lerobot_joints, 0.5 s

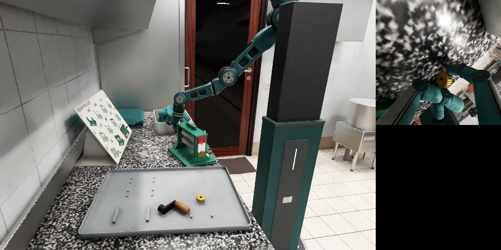R joints -75 34 37 5 -63 151, 208 390 853, 11 -49 -86, 19 -84 51, 37, tips 0 29 106, 22 13 152, -23 13 152. Torso joints 832. Base. Camera -971 631 1358, 93 -18 -33, -19 -98 1
{"j1.pos": -75.5, "j2.pos": 34.5, "j3.pos": 36.8, "j4.pos": 4.9, "j5.pos": -62.7, "j6.pos": 150.7, "grip.pos": 25, "thumb_x.pos": 0.0, "thumb_y.pos": 29.1, "thumb_z.pos": 106.3, "index_x.pos": 22.2, "index_y.pos": 12.8, "index_z.pos": 152.4, "middle_x.pos": -22.5, "middle_y.pos": 13.0, "middle_z.pos": 152.3, "t1.pos": 832.2, "forward.pos": 0.0, "left.pos": 0.0, "turn_left.pos": 0.0}

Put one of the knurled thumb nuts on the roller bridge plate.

{"j1.pos": -75.5, "j2.pos": 34.5, "j3.pos": 36.7, "j4.pos": 4.9, "j5.pos": -62.7, "j6.pos": 150.7, "grip.pos": 14, "thumb_x.pos": 0.0, "thumb_y.pos": 29.0, "thumb_z.pos": 105.9, "index_x.pos": 17.7, "index_y.pos": 9.5, "index_z.pos": 151.7, "middle_x.pos": -16.8, "middle_y.pos": 9.6, "middle_z.pos": 151.7, "t1.pos": 832.2, "forward.pos": 0.0, "left.pos": 0.0, "turn_left.pos": 0.0}
